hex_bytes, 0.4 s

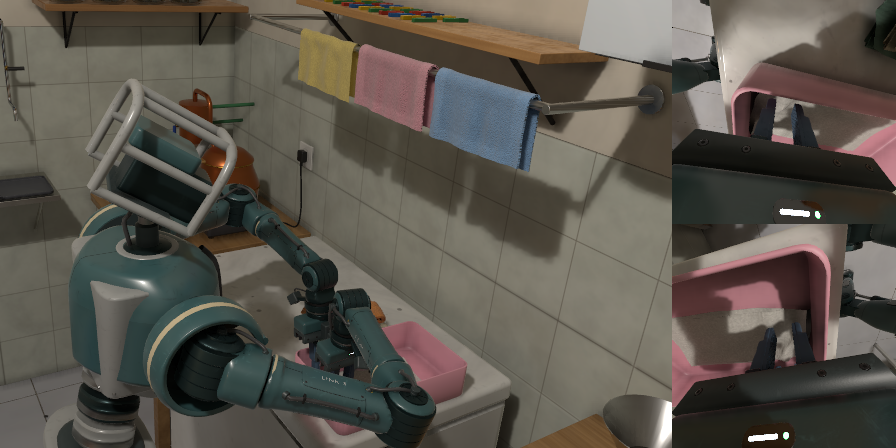R 73 870 1200, -3 99 12, -84 4 -54, 23. L 36 871 1277, 9 99 -9, 85 -3 53, 23. Base. Camera 927, 3 39 92, 100 -8 0

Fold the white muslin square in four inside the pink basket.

8275FB7BE7F580480AC727CBA137CE80F7FC801C8B800800800
